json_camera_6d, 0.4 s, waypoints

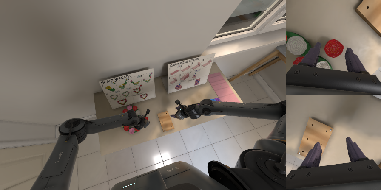R 258 140 788, -22 18 96, 63 -72 28, 66. L 20 212 834, 20 15 97, 72 64 -24, 66. Base. Camera 893, 0 -36 -93
{"right": {"position": [0.258, 0.140, 0.788], "rotation": [-0.742, -0.669, -0.045, 0.634, -0.721, 0.279], "gripper": 0.066}, "left": {"position": [0.020, 0.212, 0.834], "rotation": [0.660, -0.751, -0.022, 0.725, 0.644, -0.245], "gripper": 0.066}, "base": [0.000, 0.000, 0.000]}

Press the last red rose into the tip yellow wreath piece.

{"right": {"position": [0.259, 0.140, 0.788], "rotation": [-0.742, -0.669, -0.046, 0.634, -0.721, 0.279], "gripper": 0.066}, "left": {"position": [0.020, 0.216, 0.841], "rotation": [0.660, -0.751, -0.023, 0.724, 0.644, -0.245], "gripper": 0.066}, "base": [0.000, 0.000, 0.000]}
